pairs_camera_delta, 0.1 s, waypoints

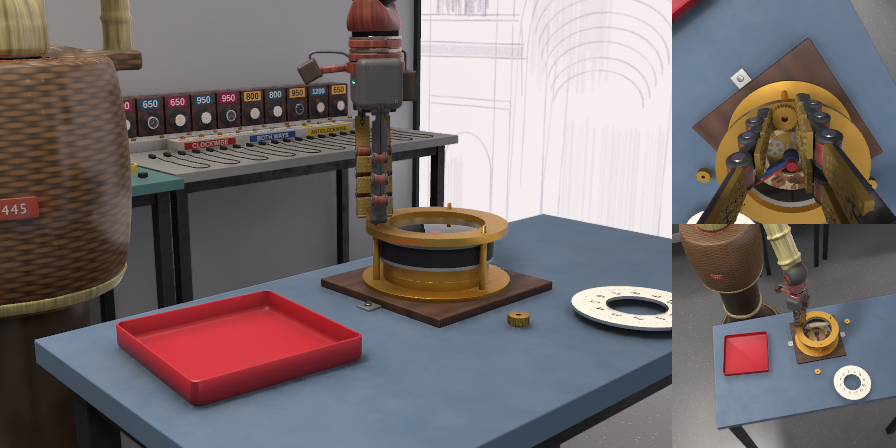R 50 -25 1046, 2 97 23, -10 -23 97, 22. Camera 334, -1 -97 -23

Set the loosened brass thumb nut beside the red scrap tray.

position x=-1 y=-2 z=+0 rotation rx=-0.6 ry=-40.8 rz=-9.5 grip=-10
